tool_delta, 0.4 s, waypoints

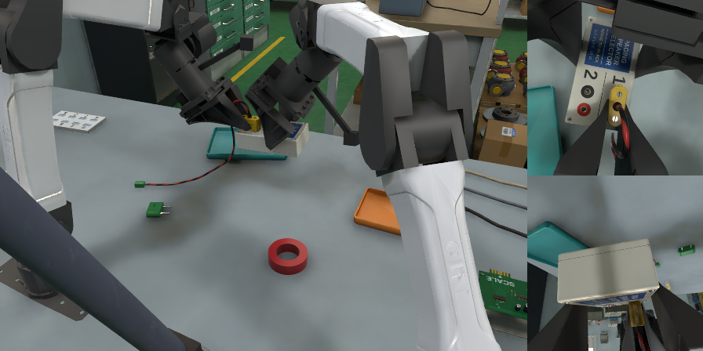R 20 394 698, -56 77 31, -40 7 -91, 65. L -37 370 705, 56 80 -19, -40 6 -92, 13. Camera 520, -1 57 82, 100 2 0

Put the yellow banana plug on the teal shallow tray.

R490497488501500499490 L510498487501497502490
